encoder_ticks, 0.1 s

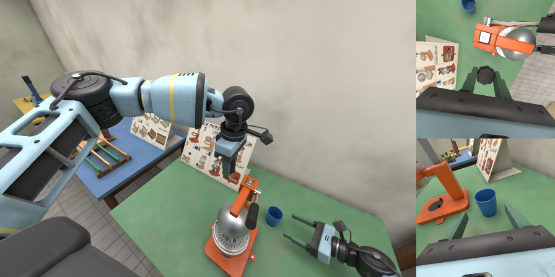R joints 53 44 -54 80 -48 37 -92, 537 -171 66, 36 87 -34, 92 -38 0, 82. L joints 132 25 -101 96 -73 85 146, 491 88 327, 0 -1 -100, -98 22 0, 35. Torso joints 440. Base. Camera 177 33 651, 77 31 -56, 38 -93 0
2648,2552,1437,2964,1499,2470,1000,82,3546,2330,894,3135,1221,3011,3706,35,440,0,0,2048

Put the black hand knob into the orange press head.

2648,2552,1437,2964,1499,2470,1000,82,3551,2243,905,3070,1239,3017,3795,25,440,0,0,2048
